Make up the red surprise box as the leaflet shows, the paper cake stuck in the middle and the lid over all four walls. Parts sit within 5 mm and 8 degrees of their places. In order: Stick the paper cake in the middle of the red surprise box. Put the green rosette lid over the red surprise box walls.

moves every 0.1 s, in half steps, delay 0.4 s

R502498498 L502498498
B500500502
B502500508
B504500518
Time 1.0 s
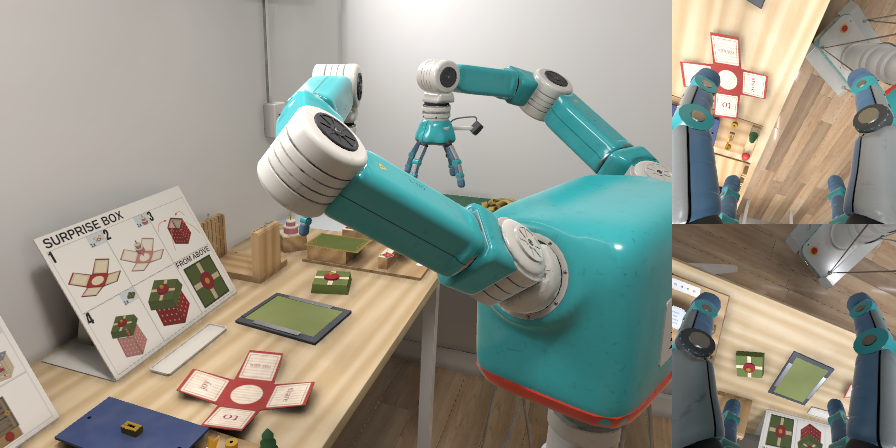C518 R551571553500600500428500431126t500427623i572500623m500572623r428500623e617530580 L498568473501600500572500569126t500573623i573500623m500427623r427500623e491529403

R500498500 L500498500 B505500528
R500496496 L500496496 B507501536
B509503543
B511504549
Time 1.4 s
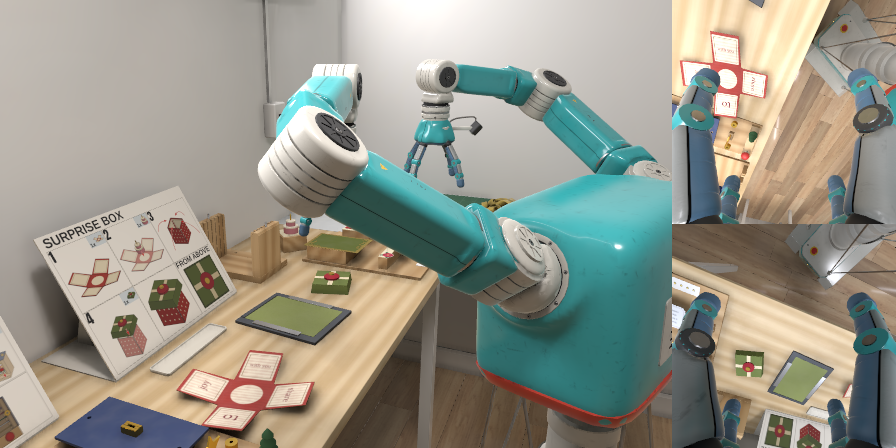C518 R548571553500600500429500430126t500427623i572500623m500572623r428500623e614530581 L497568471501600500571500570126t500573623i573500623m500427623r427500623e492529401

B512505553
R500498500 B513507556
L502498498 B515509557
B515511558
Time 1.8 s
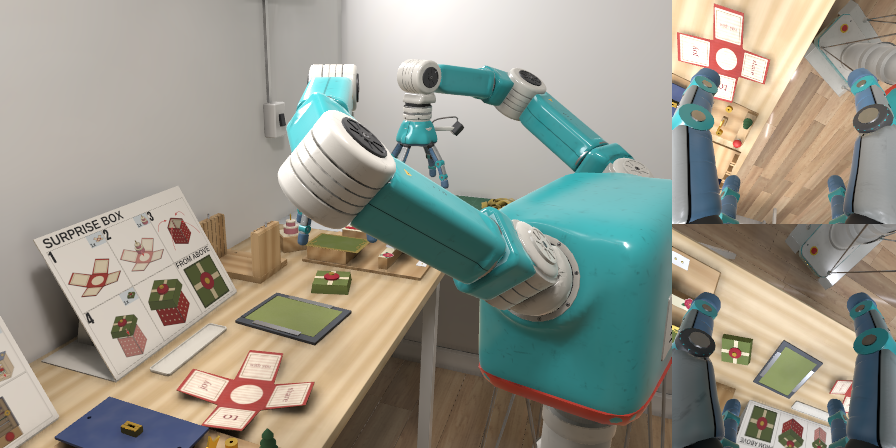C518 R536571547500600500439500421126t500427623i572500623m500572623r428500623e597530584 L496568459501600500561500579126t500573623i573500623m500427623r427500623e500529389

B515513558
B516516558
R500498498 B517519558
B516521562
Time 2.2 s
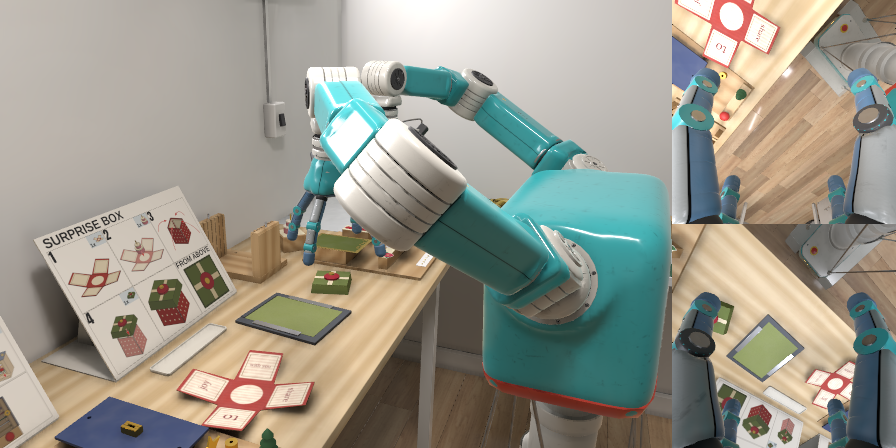C518 R516571535500600500458501409126t500427623i572500623m500572623r428500623e568530585 L497568441501600500542500591126t500573623i573500623m500427623r427500623e517529373

L500498498 B517523563
B517526558
B518529556
B519531555
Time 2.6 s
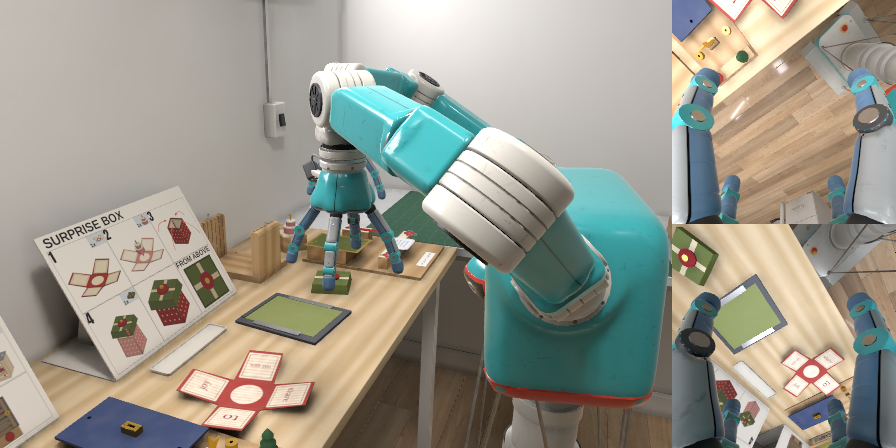C518 R498571518500600500481500402126t500427623i572500623m500572623r428500623e536530578 L502568422501600500519500598126t500573623i573500623m500427623r427500623e537529361

B519533551
B519535546
L500498500 B519536539
B517538534
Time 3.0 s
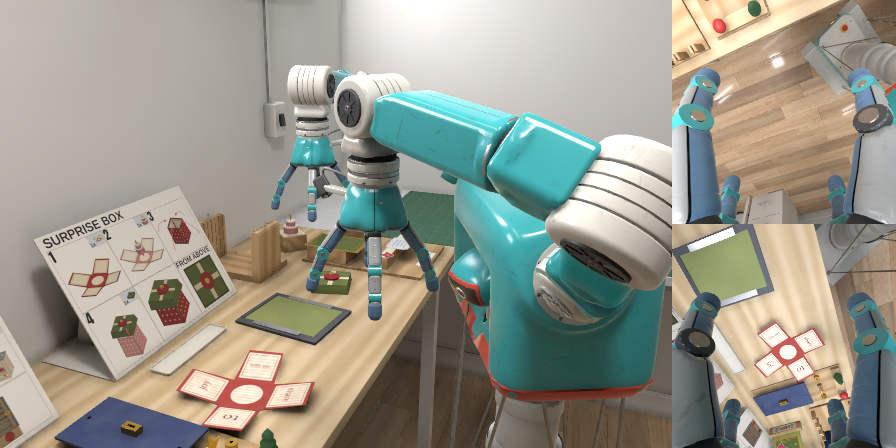C518 R485571497500600501504500400126t500427623i572500623m500572623r428500623e508530565 L511568405500600500496500600126t500573623i573500623m500427623r427500623e559530354

B515539528
B513541520
B511542511
L498498500 B508543503
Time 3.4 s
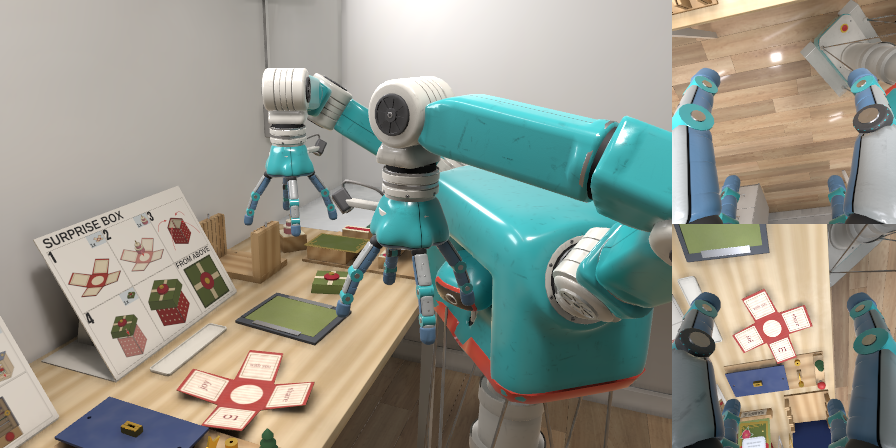C518 R477571479500600500522500403126t500427623i572500623m500572623r428500623e487530550 L519568393500600501478500597126t500573623i573500623m500427623r427500623e576530351

B506544495
B504545489
hold
R502496502
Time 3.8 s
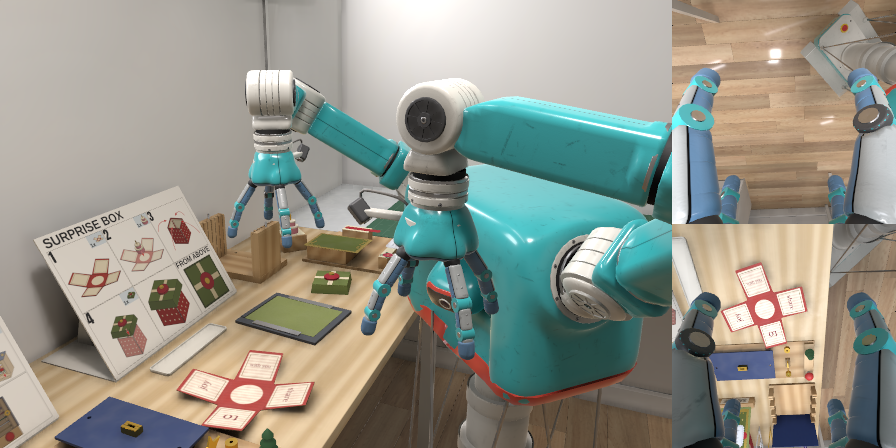C518 R473571469500600501532501405126t500427623i572500623m500572623r428500623e476530540 L523568387500600501468499595126t500573623i573500623m500427623r427500623e585530352

hold
hold
hold
hold
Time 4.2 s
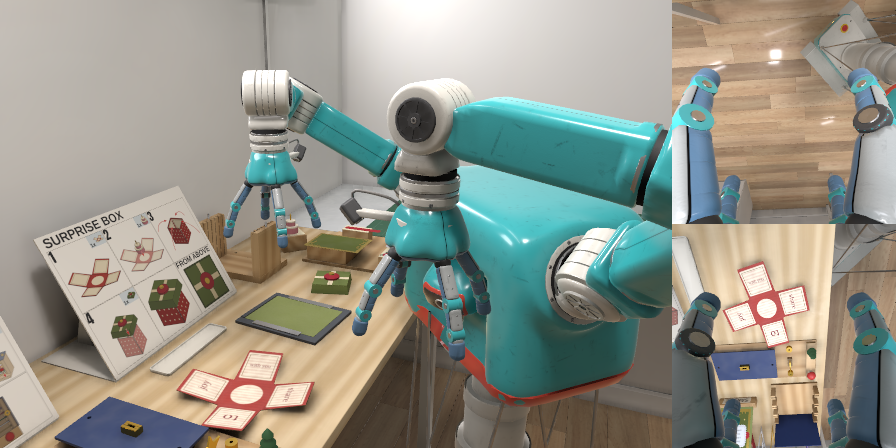C518 R472571471500600500529500404126t500427623i572500623m500572623r428500623e477530543 L520568388500600501471500596126t500573623i573500623m500427623r427500623e580529351

hold
hold
hold
B500500500
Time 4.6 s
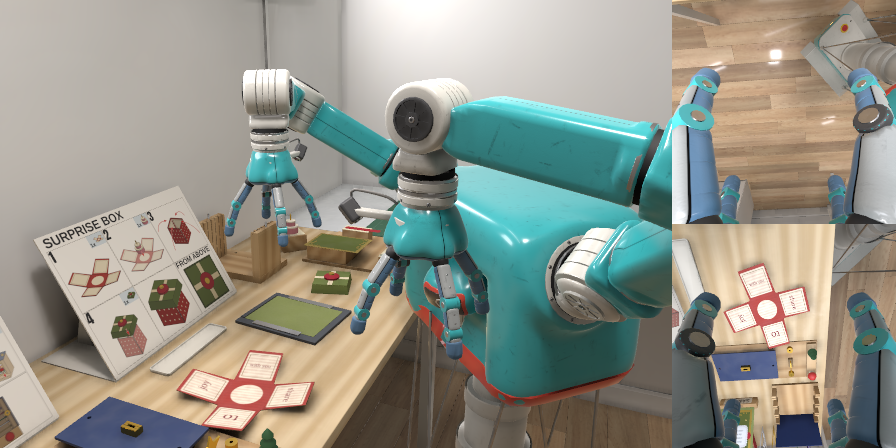C518 R472571471500600500530500405126t500427623i572500623m500572623r428500623e477530542 L521568388501600501470500595126t500573623i573500623m500427623r427500623e581529351

B493500505
B479500514
B468499525
B467497543
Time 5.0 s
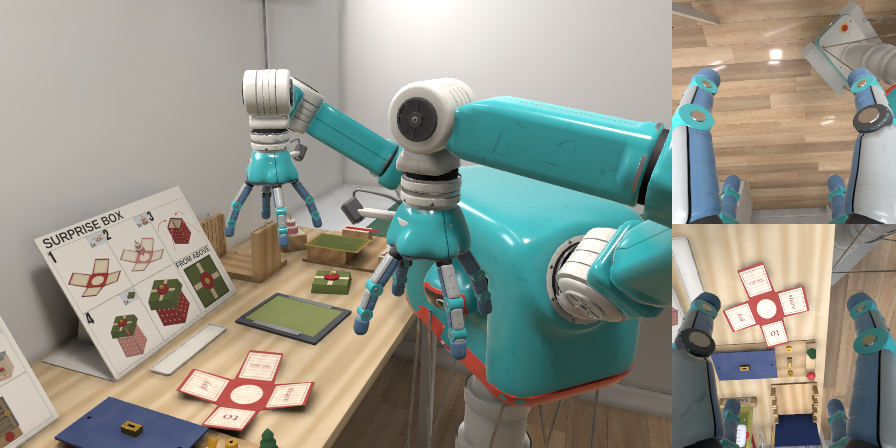C518 R472571470500600500530500405126t500427623i572500623m500572623r428500623e477530542 L521568388500600500470500595126t500573623i573500623m500427623r427500623e582529351

R504498496 B475499533
L492502496
R492502498
R496498502 L496498500
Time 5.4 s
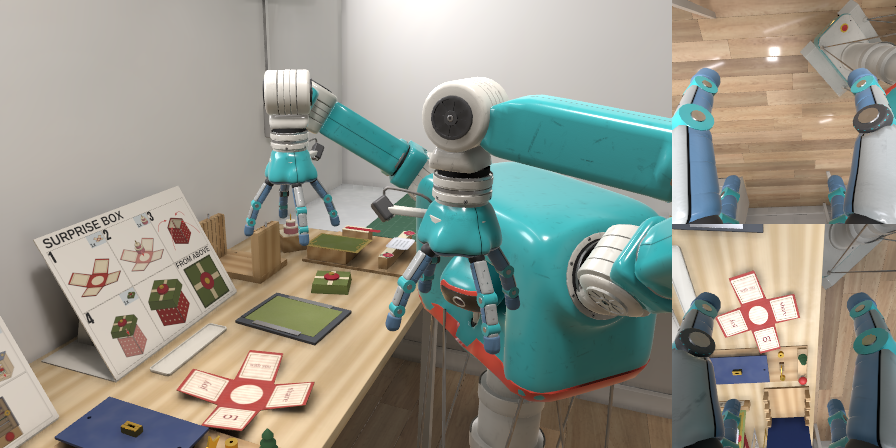C518 R483570472500600500532500405126t500427623i572500623m500572623r428500623e484530543 L534568390500600500468500595126t500573623i573500623m500427623r427500623e591529354

hold
hold
hold
hold
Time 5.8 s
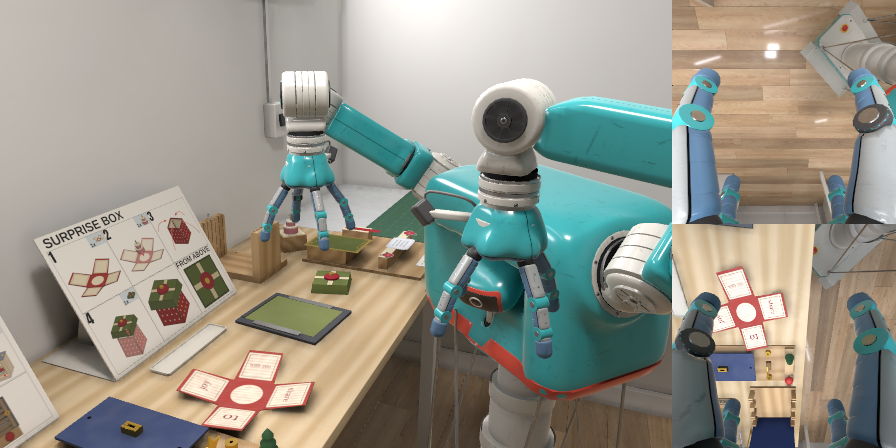C518 R487571467500600501537500407126t500427623i572500623m500572623r428500623e487530539 L541568388501600501463500593126t500573623i573500623m500427623r427500623e605530356

hold
hold
R498500530500504500500t500506500i494500500m500494500r506500500 B500500500
R493502562500506500500t500512500i488500500m500488500r512500500
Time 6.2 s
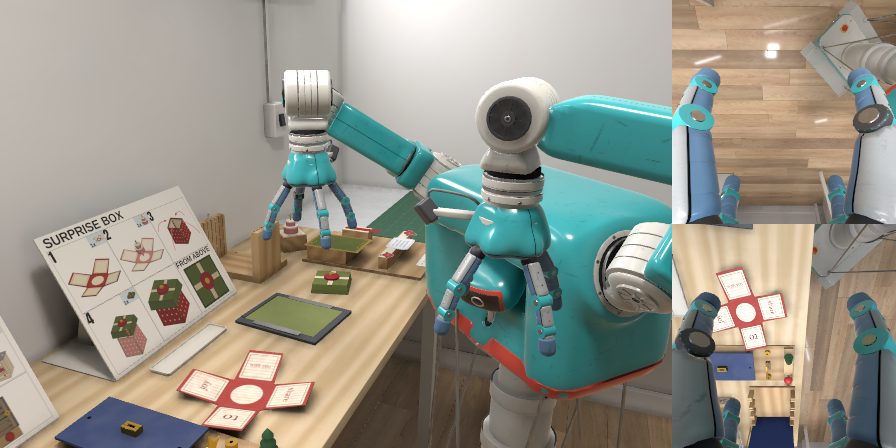C518 R487571468500600500537500407126t500427623i572500623m500572623r428500623e487530539 L542568389500600501463500593126t500573623i573500623m500427623r427500623e605530356

R489504594498510500500t500511500
R489504614500514500500t500509499i490500499m500490499r510500499e503506614
R487506624500514500500t500506500i489500500m500489500r511500500e513508622
R487506626500514500500t500506500i489500500m500489500r511500500e521516618
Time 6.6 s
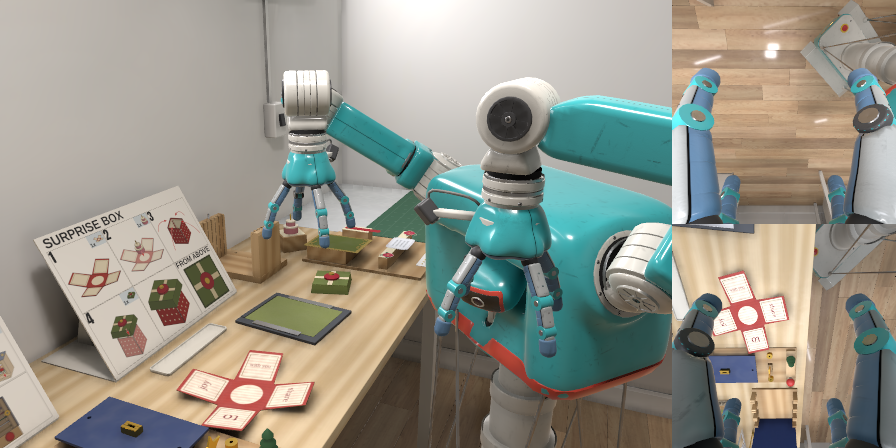C518 R486571474500600500534500406120t500433624i567500624m500567624r433500624e486530546 L542568388500600501463500593126t500573623i573500623m500427623r427500623e605530356

R487508624502514500500t500505500i488500500m500488500r512500500e529520614
R487508624502514500500t500506500i489500500m500489500r511500500e539522610
R487508624500514500500t500507500i488500500m500488500r512500500e549524607
R487508624500514498500t500508500i488500500m500488500r512500500e555528599
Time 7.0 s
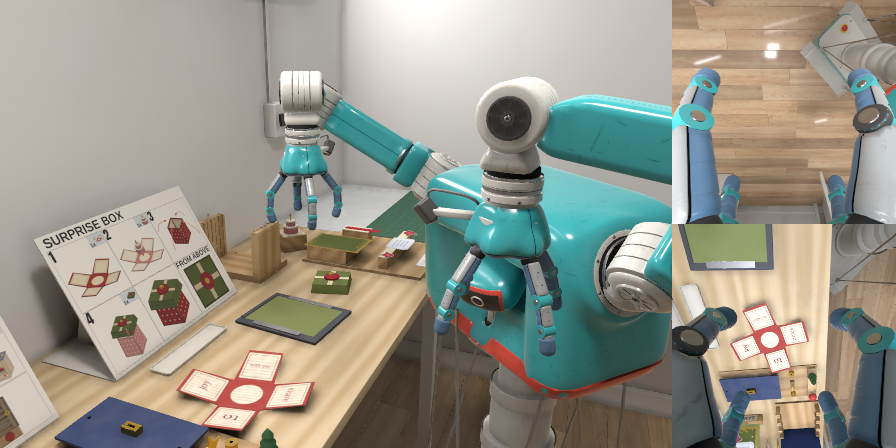C518 R483573500499600499525499403097t500443623i553500623m500553623r447500623e488533572 L542568389500600501463499593126t500573623i573500623m500427623r427500623e605529356

R487508624502514498500t500509500i488500500m500488500r512500500e561528591
R485510624502514500500t500509500i488500500m500488500r512500500
R485510624502514500500t500511500i494500500m500494500r506500500
R487512622500512500500t500512500i494500500m500494500r506500500
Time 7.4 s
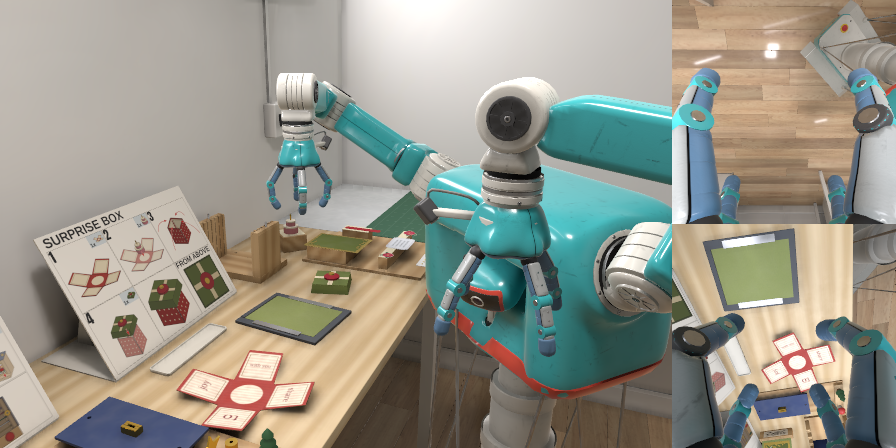C518 R479575523499600499515499401079t500450623i542500623m500542623r458500623e495536590 L542568389500600501463500593126t500573623i573500623m500427623r427500623e605529356

R487512622500514500500t500512500
R485512622502514500500t500504499i491500498m500491498r509500498
R485514622502514500500t500514495i477500491m500477491r523500491
R487516624502514500500t500504499i495500498m500495498r505500498
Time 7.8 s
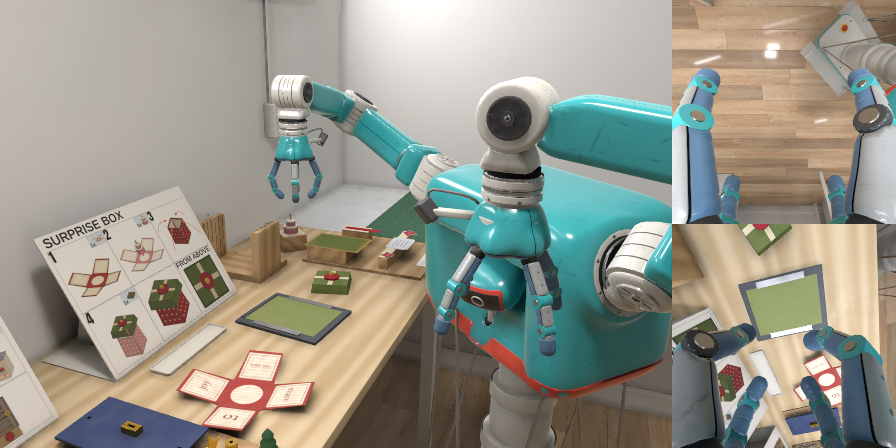C518 R475578550500600500505500400056t500462623i531500623m500531623r469500623e509543609 L542568389500600501463500593126t500573623i573500623m500427623r427500623e605529356

R487516624502514502500t500512496i489500495m500489495r511500495
R487518622502514502500t500496502i513500504m500513504r487500504e544516516
R485520620500514500500t500496502i511500504m500511504r489500504e532516512
R485522622500514500500
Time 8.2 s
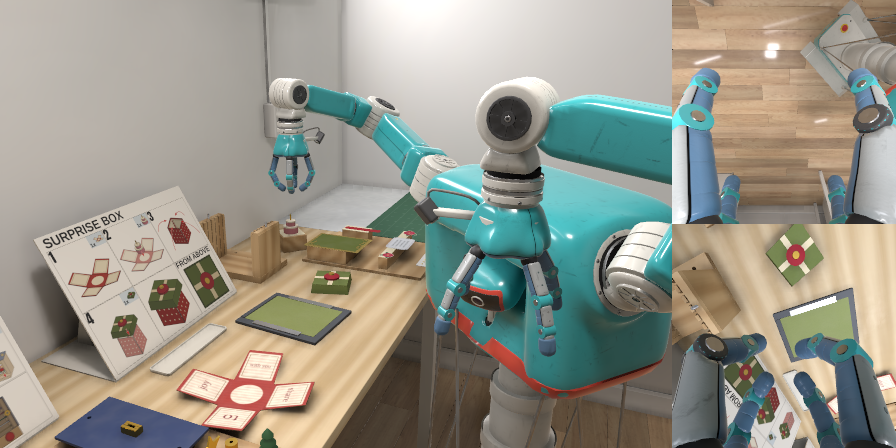C518 R471582580501600500493500400025t500476621i515500619m500515619r485500619e528549621 L542568389500600501463500593126t500573623i573500623m500427623r427500623e605529356

R485524622502514500500
R487526618502514502500
R487528618502514502500
R487534618502514500500
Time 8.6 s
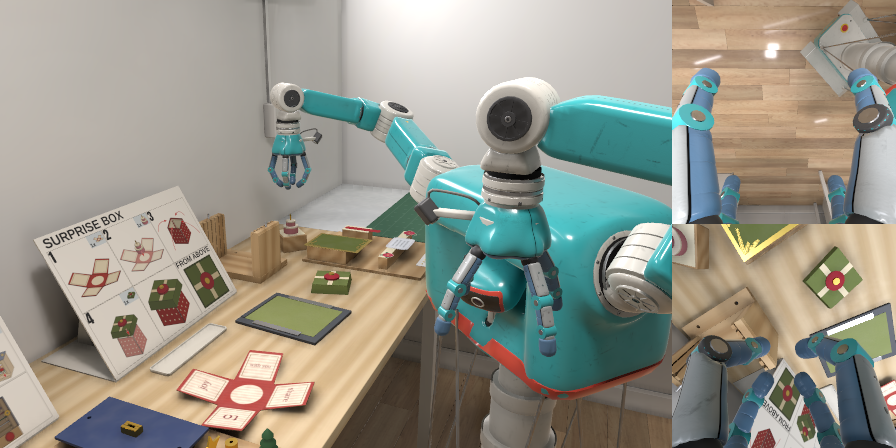C518 R467587607500600499483499402039t500473623i525500623m500526623r474500623e535551624 L542568389500600501463500593126t500573623i573500623m500427623r427500623e605530356

R485540616502514500500
R485548612502514502500
R487556598500514502500
R489562578500512500500
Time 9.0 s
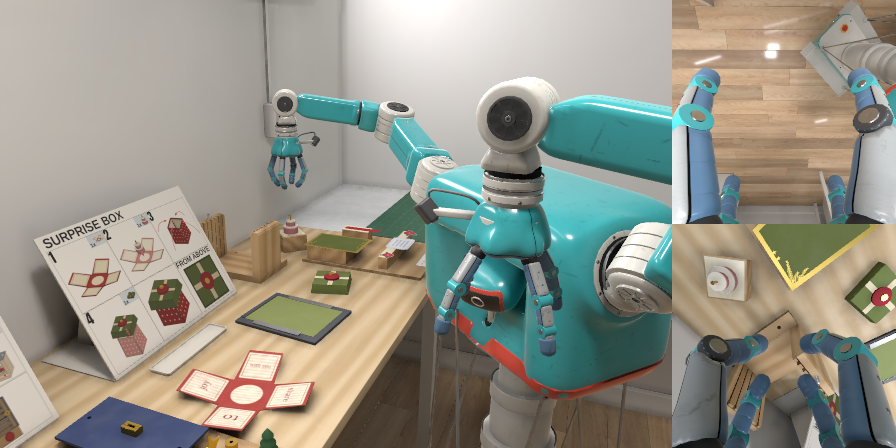C518 R463594632500600500472500404041t500473623i527500623m500527623r473500623e535551624 L542568389500600501463500593126t500573623i573500623m500427623r427500623e605530356

R493556550502508500500
R496546526502506502500
R500526510502504502500
hold
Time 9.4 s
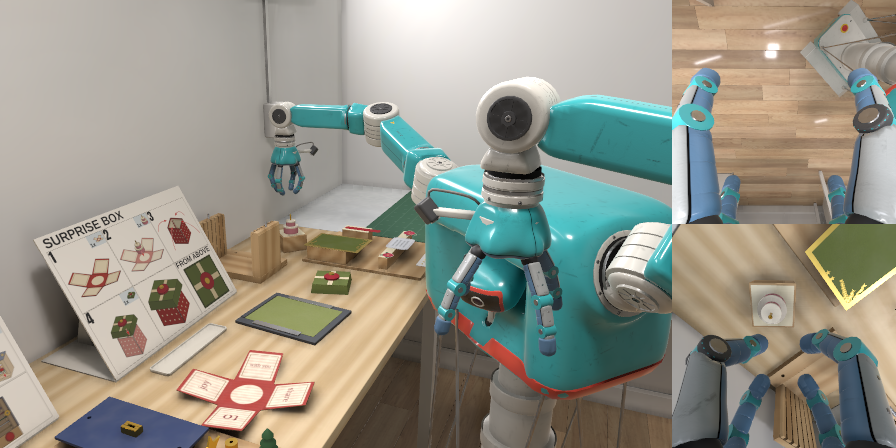C518 R460606653500600499463499407041t500473623i527500623m500527623r473500623e525552621 L542568389500600501463500593126t500573623i573500623m500427623r427500623e605530356

hold
hold
hold
hold
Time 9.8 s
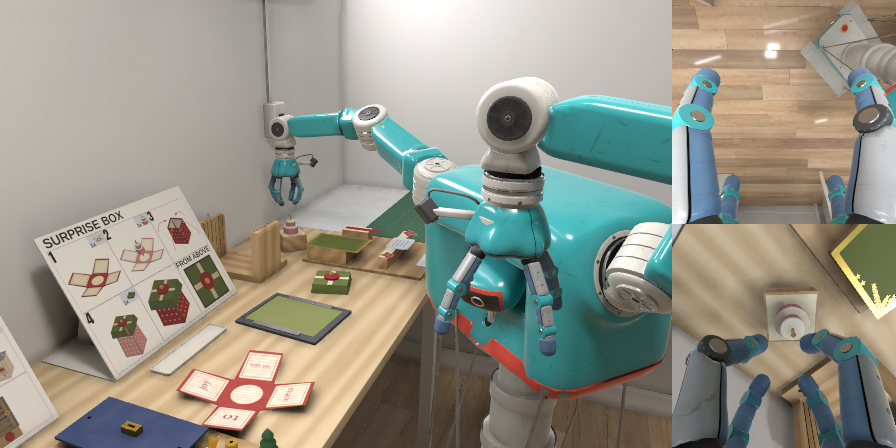C518 R459613657500600500460500408041t500473623i527500623m500527623r473500623e522553620 L542568389500600501463500593126t500573623i573500623m500427623r427500623e605530356

R500496498
R500494498
hold
hold
hold
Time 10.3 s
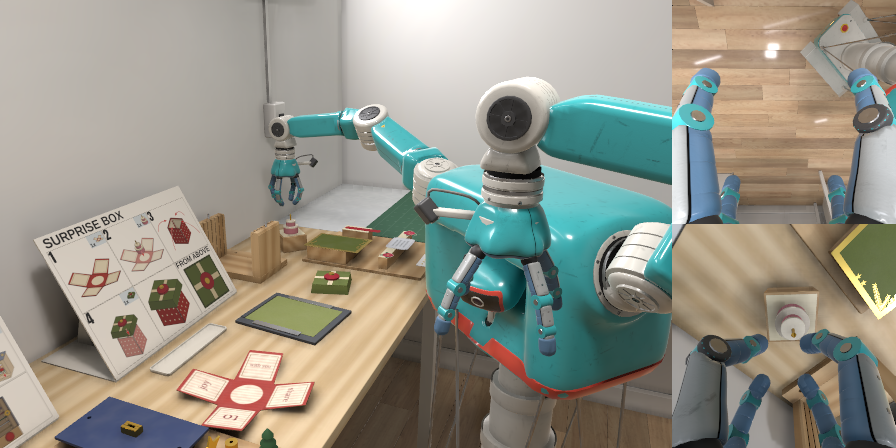C518 R459613657500600500460500408041t500473623i527500623m500527623r473500623e522553620 L542568389500600501463500593126t500573623i573500623m500427623r427500623e605530356

R510514496
R516532494498500498500
R516552494
R510564496500500500500
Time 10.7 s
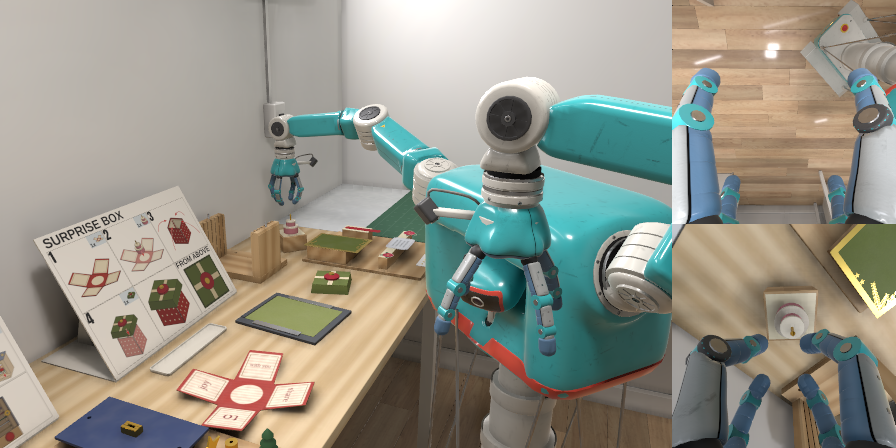C518 R459612657500600500460500408041t500473623i527500623m500527623r473500623e523553620 L542568389500600501463500593126t500573623i573500623m500427623r427500623e605530356

R506554498
R504534500
R502516500
hold
